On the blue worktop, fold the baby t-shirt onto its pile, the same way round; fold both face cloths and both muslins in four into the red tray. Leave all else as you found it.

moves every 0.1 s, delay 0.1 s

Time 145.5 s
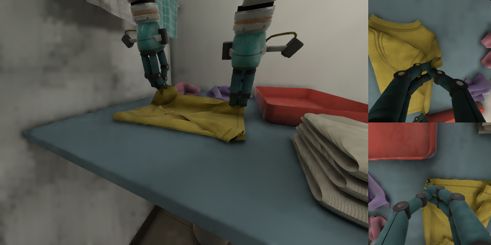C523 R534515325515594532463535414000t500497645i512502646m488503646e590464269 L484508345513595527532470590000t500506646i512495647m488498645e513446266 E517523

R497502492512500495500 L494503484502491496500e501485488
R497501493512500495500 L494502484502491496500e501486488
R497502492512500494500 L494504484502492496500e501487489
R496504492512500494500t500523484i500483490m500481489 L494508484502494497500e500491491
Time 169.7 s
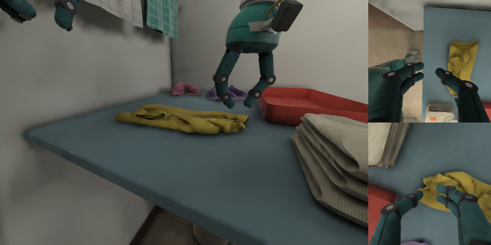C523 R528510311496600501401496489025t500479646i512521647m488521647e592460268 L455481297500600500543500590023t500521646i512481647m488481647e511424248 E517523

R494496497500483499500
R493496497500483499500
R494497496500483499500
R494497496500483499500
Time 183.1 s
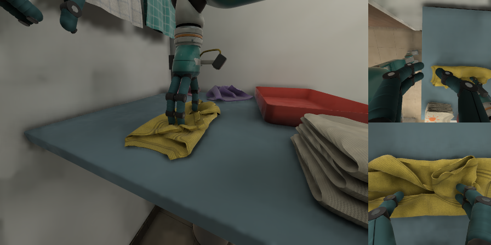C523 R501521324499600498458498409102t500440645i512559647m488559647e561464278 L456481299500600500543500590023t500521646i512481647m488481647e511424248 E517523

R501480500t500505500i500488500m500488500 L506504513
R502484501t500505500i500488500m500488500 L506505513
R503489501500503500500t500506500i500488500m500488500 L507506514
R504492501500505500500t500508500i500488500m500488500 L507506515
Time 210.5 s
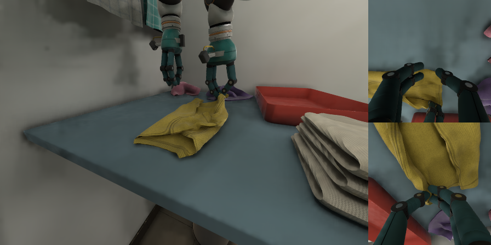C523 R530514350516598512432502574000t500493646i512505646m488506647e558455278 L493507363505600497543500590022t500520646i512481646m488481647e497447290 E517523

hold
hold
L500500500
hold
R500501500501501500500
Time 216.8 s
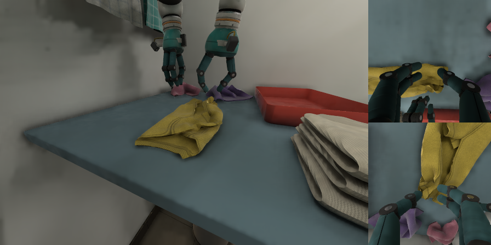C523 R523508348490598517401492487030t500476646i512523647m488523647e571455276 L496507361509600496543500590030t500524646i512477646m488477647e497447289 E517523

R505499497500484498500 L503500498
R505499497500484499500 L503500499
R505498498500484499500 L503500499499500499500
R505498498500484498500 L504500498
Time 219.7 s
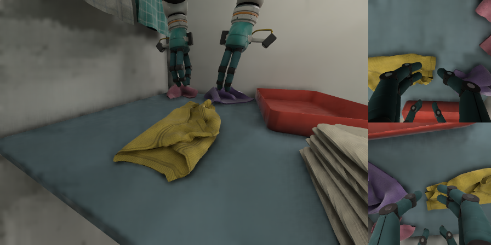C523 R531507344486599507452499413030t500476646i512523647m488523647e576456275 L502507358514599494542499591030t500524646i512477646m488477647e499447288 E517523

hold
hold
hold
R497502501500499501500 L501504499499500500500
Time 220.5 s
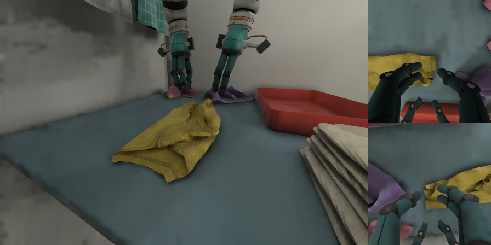C523 R528509346482598505454496411030t500476646i512523647m488523647e573457276 L503511357515598491542502591030t500524646i512477646m488477647e498448288 E517523

R492514503500497504500 L504517498495501499500
R494514503500498503500 L503517499497500499500
R496515502500499502500 L503516499
R497516501500499501500 L502515498
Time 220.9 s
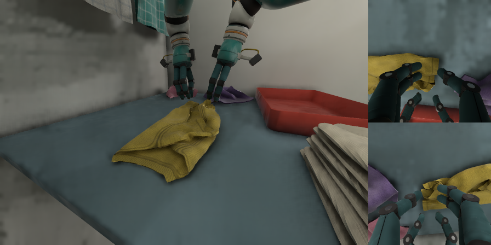C523 R524516347476597504458493409030t500476646i512523647m488523647e571463277 L505519356517597485543507590030t500524646i512477646m488477647e497453291 E517523

R497517500 L502514498
R498515500 L501512499
R499510500 L500509500
R500505500 L500504500
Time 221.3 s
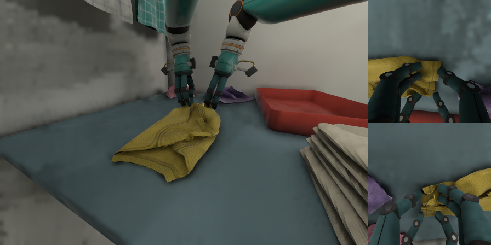C523 R523522347476597504459493409030t500476646i512523647m488523647e570467277 L506524356517597485543507590030t500524646i512477646m488477647e497456291 E517523

hold
L500501500
Li500500501
Rt500504500i500496500m500496500 Lt500496500i500503501m500504500
R500501499t500505500i500495500m500495500 L500501499t500495500i500504501m500505500
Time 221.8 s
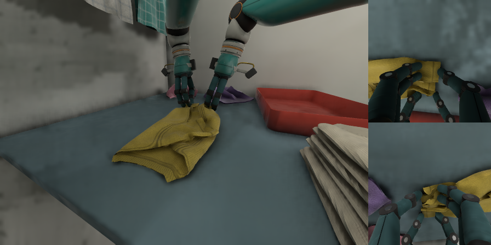C523 R523523347476597504458493409029t500476646i512523646m488522647e570467277 L506524356517597485543506590030t500524646i512477646m488477647e497456291 E517523

R499501498t500505500m500495500 L499501498t500495500i500505500
R499501498t500505500i500495500m500495500 L499501498t500495500i500505500m500505500
R499501498t500505500i500495500m500495500 L499501498t500495500i500505500m500505500e501496499
R499501497t500505500m500495500 L499501497t500495500i500505500m500505500
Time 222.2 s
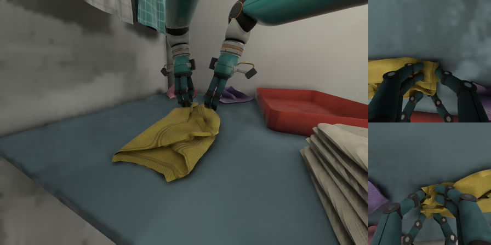C523 R523523346476597504458493409017t500483645i512517646m488516647e571467276 L505524355517597485543507590018t500517646i512482647m488483647e498456290 E517523

R499501497t500505500i500496500m500495500 L499501497t500495500i500505500m500505500
R499501498t500505500i500496500m500495500 L499502497t500495500i500505500m500505500
R499501498t500505500i500496501m500495500 L499502497t500495500i500505500m500505500
R499501497t500505500i500496501m500495500 L499501497t500494500i500504500m500505500
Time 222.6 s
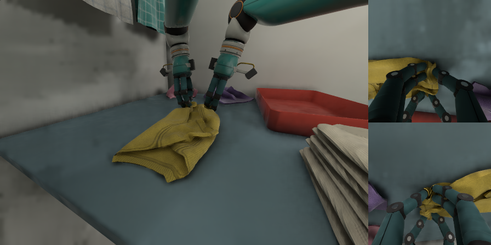C523 R522523345476597504458493409006t500489646i512513646m488511647e572467276 L505524353517597485543506590007t500512646i512488646m488489647e499455289 E517523

R499501497t500505500i500496501m500494500 L499501498t500494500i500504501m500505500
Rt500506500i500496500m500494500 L499501498t500494500i500504501m500506500
R500502499t500506499i500495500m500494499 Lt500498499i500504501m500506500
Rt500507499i500495500m500493499 L500502499499500500500i500506500m500507499
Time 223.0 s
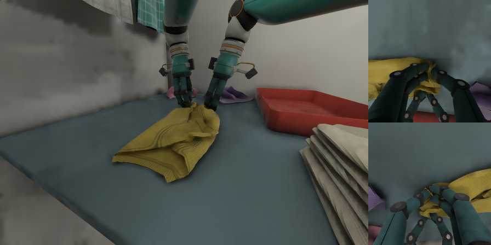C523 R522523344476597504459493409000t500492647i512509647m488507648e573467276 L504524353517597485543506590003t500511647i512491647m488492648e500455288 E517523

R500502500t500503499i500495500 Lt500497498i500507500m500508499
Rt500504498i500499499m500497498 Lt500495498i500502499m500504498
Rt500516492i500490495m500488494 Lt500483493i500509496m500511495
Rt500527485i500482491m500480490 Lt500472485i500518490m500519489
Rt500532479i500476488m500475486 Lt500465478i500525486m500525485
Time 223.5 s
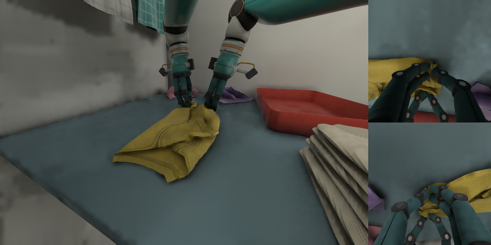C523 R522523344476597504458493409000t500493646i512507646m488505647e573467276 L504524353517597485543507590002t500512647i512493647m488495648e500455288 E517523

Lt500466479
Ri500481489 Lt500468480i500524487
hold
Ri500485491
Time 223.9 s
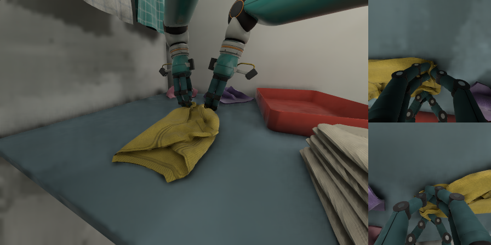C523 R522523343476597504458493409000t500497645i512499643m488503647e573467276 L504524352517597485543507590000t500510646i512494646m488496647e500455288 E517523

hold
Rt500527481i500486491
R500499501t500517489i500494496m500487492
R500497501t500495497i500512501m500506498
R500495500499500500500t500481500i500518502m500515499
R500493500t500475502i500526504m500518502
R500493501499500500500t500475503i500527505m500519503
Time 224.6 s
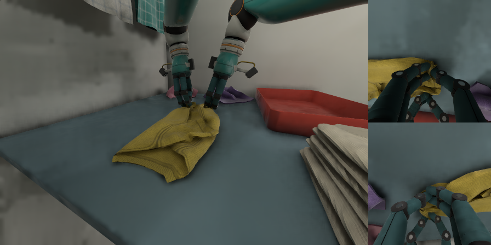C523 R522522343476597503458493409003t500489644i512508644m488509645e573466276 L504524352517597485543507590000t500510646i512494646m488496647e500455288 E517523

R501494501498500500500t500489501i500514502
R501495501t500498500i500504500
R501495501499500499500i500498500m500503500
R501496501
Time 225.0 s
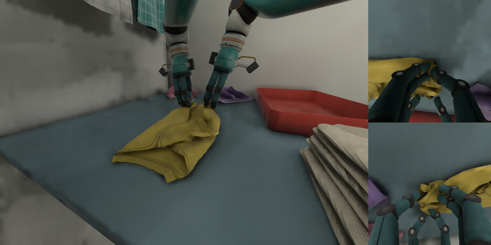C523 R522519344476597501458491409034t500473645i512526647m488523647e571465276 L504524352517597485543507590000t500510646i512494646m488496647e500455288 E517523

R501497501
R502497503t500501500i500499500
R503497505
R502498505
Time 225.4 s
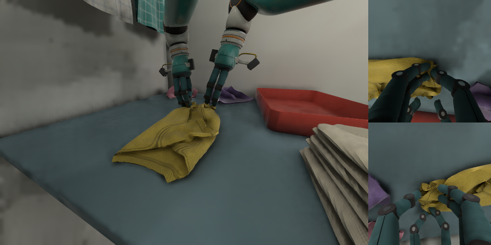C523 R523517344477597501458491409033t500474645i512524647m488524647e570464277 L504524352517597485543507590000t500510646i512494646m488496647e500455288 E517523

R501499504
hold
R501501501
hold
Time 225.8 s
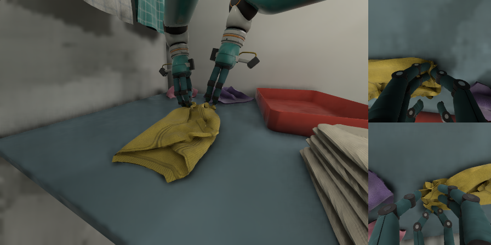C523 R524517346476597501458491409032t500475645i512524647m488524647e569464277 L504524352517597485543507590000t500510646i512494646m488496647e500455288 E517523

hold
R500502501
R500505501
R500508500
R500510500
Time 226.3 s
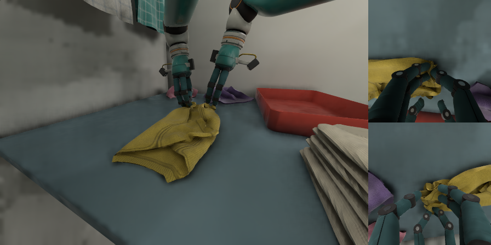C523 R524519346477597501458491410032t500475645i512524647m488524647e569465277 L504524352517597485543507590000t500510646i512494646m488496647e500455288 E517523

R500510501
R499510501e498502501
R499509501e498501501
R500506500
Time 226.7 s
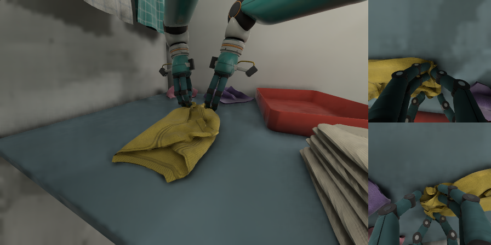C523 R524523346477597501458491410032t500475645i512524647m488524647e568466277 L504524352517597485543507590000t500510646i512494646m488496647e500455288 E517523

R500503500
hold
hold
R500502499t500505500i500495500m500495500
R499502498
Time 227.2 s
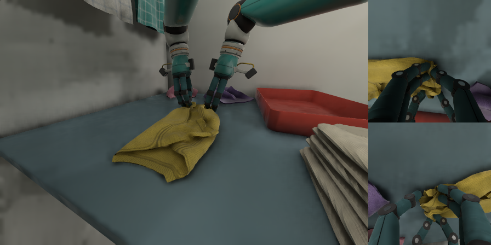C523 R524523346476597501458491410032t500475645i512524647m488524647e568466277 L504524353517597485543507590000t500510646i512494646m488496647e500455288 E517523

R499502497i500495500m500495500
R499502497t500505500i500495500m500495500
R499502497t500505500i500495500m500495500
R499502498499500500500i500496500m500495500
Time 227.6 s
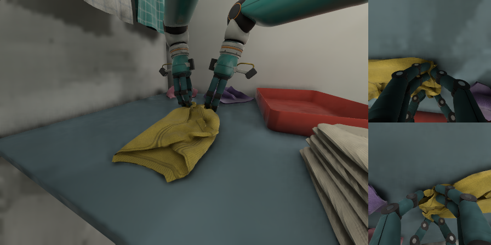C523 R523523345477597501459491409021t500480645i512518646m488519647e570466277 L504524353517597485543507590000t500510646i512494646m488496647e500455288 E517523

R499501498t500505500i500496500m500495500
R499501497t500504500i500496500m500495500
R499502497t500505500i500496500m500495500
R499502498t500505500i500497501m500495500
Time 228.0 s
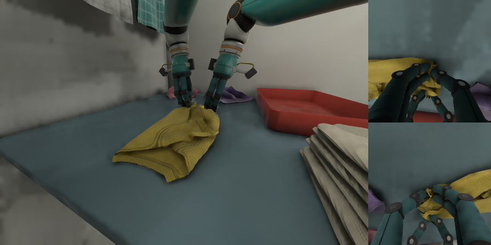C523 R522523343476597500459490409009t500486645i512512646m488512646e571467277 L504524352517597485543507590000t500510646i512494646m488496647e500455288 E517523

R499501498t500505500i500497501m500495500
R499502498t500505500i500497501m500495500
Rt500505500i500496501m500495500
R500502500t500506500i500496501m500495500
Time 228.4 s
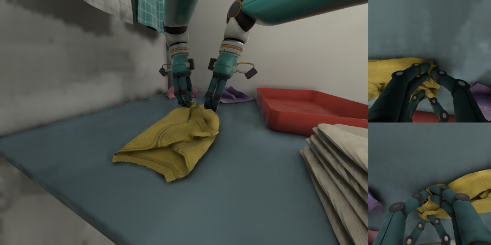C523 R522523343476597500459490409001t500490646i512508646m488508647e571467276 L504524353517597485543507590000t500510646i512494646m488496647e500455288 E517523

Rt500502499i500495500m500494499
Ri500494499m500493499
Rt500509496i500494497m500493497
Rt500521490i500486493m500486493
Rt500531482i500479488m500479487
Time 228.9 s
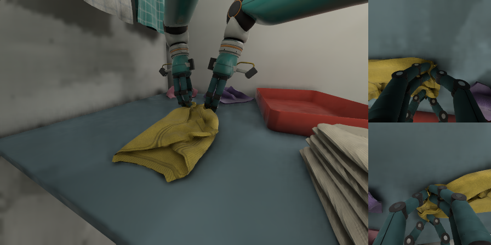C523 R522523342476597500459490409000t500489647i512506647m488505648e571467276 L504524353517597485543507590000t500510646i512494646m488496647e500455288 E517523

Rt500533479i500476487m500476486
Rt500531480m500477487
Ri500477487
hold
R500502500 L500501500
R500497499501500500500 L500497499501500500500
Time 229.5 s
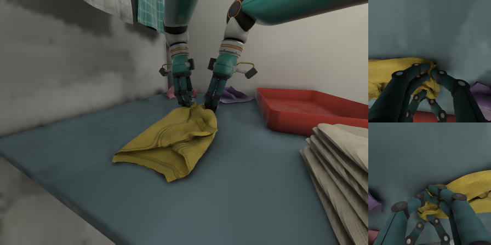C523 R522523342476597500459490409000t500494646i512506647m488504646e571467276 L504524353517597485543507590000t500510646i512494646m488496647e500455288 E517523

R501491498501500499500 L499491498
R501483495502500498500 L498483495502500500500
R499478492503500497500 L498478493503500500500
R499477490503501498500 L498477491504500500500
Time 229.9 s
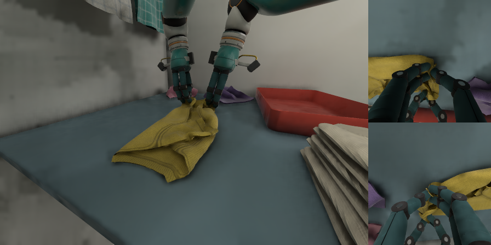C523 R522517340479598503458494409000t500494645i512506647m488504646e575463275 L503518351517598488543504590000t500510646i512494646m488496647e502451284 E517523

R499478490503501498500 L497479490503500500500e509485484
R499480489503500498500e512484495 L496480488503500500500
R497480487503500498500 L495480487503500499500
R497480485503500499500t500529481 L495480485503500499500
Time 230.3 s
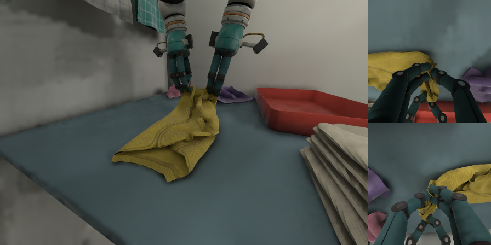C523 R522508336482598508458500409000t500494645i512506647m488504646e579458274 L502510346517598493543499590000t500510646i512494646m488496647e505446279 E517523

R497482484503500499500 L494482484502500500500
R497487486503500499500 L495486486502500500500
R498491489 L496490490
R499495494 L498495494501500500500
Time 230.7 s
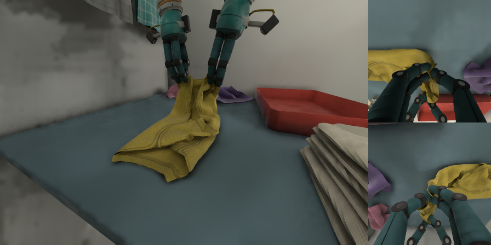C523 R520501330484598513458505410000t500494645i512506647m488504646e583453272 L500502341518598497542495590000t500510646i512494646m488496647e509442272 E517523

hold
R500500500500500500500
hold
hold
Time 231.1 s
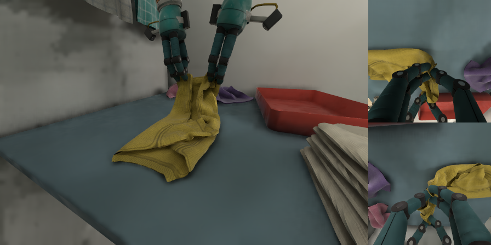C523 R520500329484598513457505410000t500494645i512506647m488504646e584452271 L499501340518598497542495590000t500510646i512494646m488496647e510442270 E517523

B499500500
B491500500
B477500500
B462501500
B451501501
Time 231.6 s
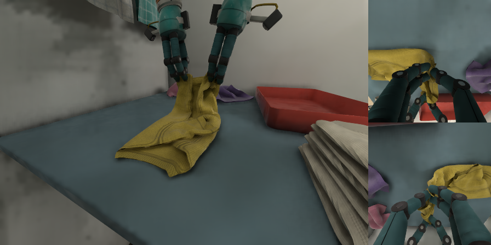C523 R520501329484598512457504410000t500494645i512506647m488504646e584452270 L499502340518598496542496590000t500510646i512494646m488496647e509442269 E517523

B445501501
B446501501
B453501500
B465501500
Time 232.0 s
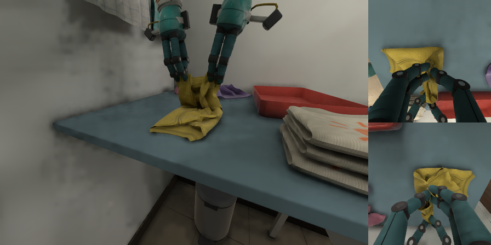C523 R520500329484598513458505410000t500494645i512506647m488504646e584452269 L499501340518598497542495590000t500510646i512494646m488496647e509442268 E517523

B480500500
hold
hold
R501502503
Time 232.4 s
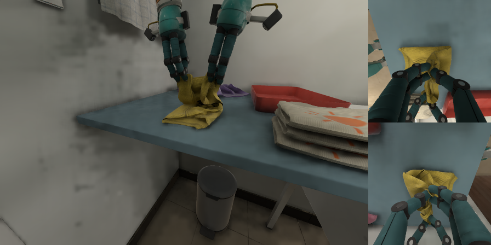C523 R520500329484598513457505410000t500494645i512506647m488504646e585452272 L499501340518598497542494590000t500510646i512494646m488496647e510442271 E517523

hold
hold
hold
hold
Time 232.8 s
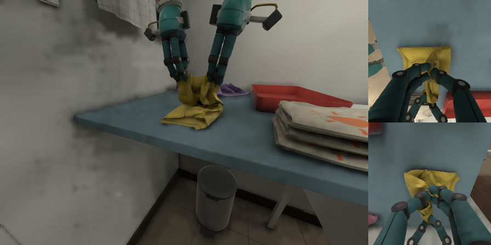C523 R520500329484598513457505410000t500494645i512506647m488504646e584452271 L499501340518598497542495590000t500510646i512494646m488496647e510442270 E517523

hold
hold
hold
R499502497502500499500 L499502497502500499500
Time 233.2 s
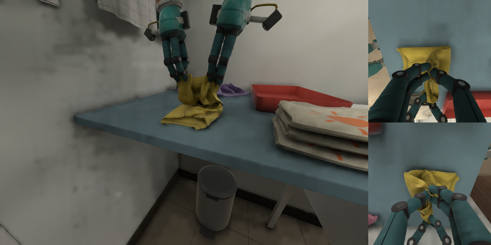C523 R520500329484598513457505410000t500494645i512506647m488504646e584452271 L499502340518598497542495590000t500510646i512494646m488496647e510442270 E517523

R498505494504500499500 L497505495504500498500
R496507490505501498500 L496507491505499497500
R495509488507501497500 L495509489507499497500
R495511487508501496500 L495510488508499497500e507496482
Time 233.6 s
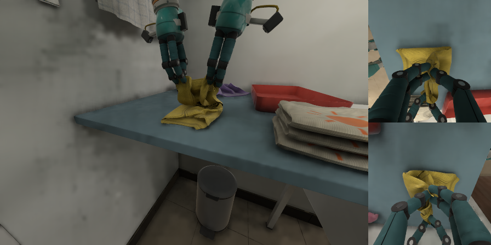C523 R519502327486597518457510410000t500494645i512506647m488504646e586453270 L498504338521598502542489590000t500510646i512494646m488496647e512443267 E517523

R496511487508501496500 L495511489508499496500e504487483
R496511488507501497500 L495511489507500496500e501484487
R496512489506501498500 L495513489506500497500e502488488
R496512489506501498500 L496512490506499498500e500490489
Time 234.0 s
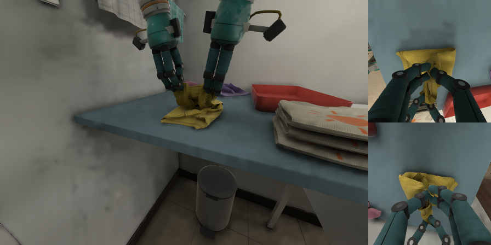C523 R517507322493595531457525413000t500494645i512506647m488504646e588453269 L496509332527595514539475589000t500510646i512495646m488496647e514438259 E517523

R497513490506500497500 L496513491506499498500e501493491
R498511492504500498500 L497511492505500498500e500496495
R498507494503500499500 L498507494504500498500e500497496
R499504497502500499500 L499504497e500498498
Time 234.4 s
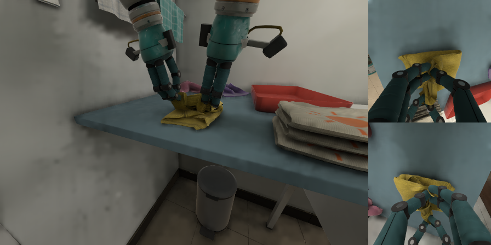C523 R516512318496593537457532416000t500494645i512506647m488504646e588454269 L494514329530593522538468587000t500510646i512495646m488496647e514436256 E517523

hold
hold
hold
hold
hold
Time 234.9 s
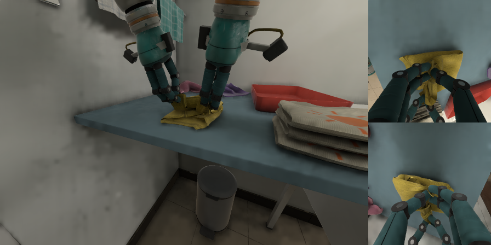C523 R515513318497592539457534416000t500494645i512506647m488504646e588454270 L494514328531592523537466586000t500510646i512495646m488496647e514435255 E517523

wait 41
R499502498 L499501499
R499503497 L498503497499500501500
R498504495 L498505495497500501500
R497505494 L498506494497500501500
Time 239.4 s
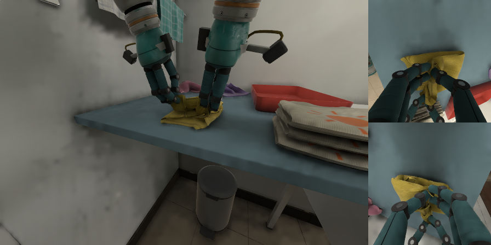C523 R515514317497592539457534416000t500494645i512506647m488504646e588455270 L493515327530593522538468587000t500510646i512495646m488496647e514436256 E517523

R497505494 L498505495498500501500
R498503496 L498503496498500501500
R499501498
R500501499 L499501500
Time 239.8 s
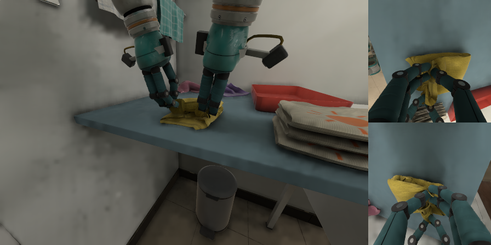C523 R514515315497592539457534416000t500494645i512506647m488504646e588456270 L493517325529594519538471588000t500510646i512495646m488496647e514436256 E517523

hold
hold
hold
R499500499499500500500t500528481m500479487 L499500499499500501500i500522488m500524486
R499500497498500501500t500519488i500486492m500487492 L499500497497501502500t500478487i500513492m500515491
